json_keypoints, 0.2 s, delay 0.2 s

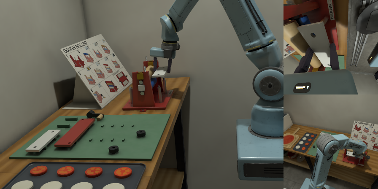R 454 -234 130, 17 0 -99, -99 -2 -17, 47. Base. Camera 189 1203 469, 25 -93 -29, -97 -23 -11
{"arm": {"points": [434.1, -234.0, 248.7, 487.3, -232.9, 136.0, 420.9, -234.1, 124.7]}, "base": [0.0, 0.0, 0.000]}

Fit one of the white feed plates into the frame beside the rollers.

{"arm": {"points": [433.9, -233.1, 216.2, 483.5, -232.3, 102.9, 425.0, -233.4, 92.9]}, "base": [0.0, 0.2, 0.000]}
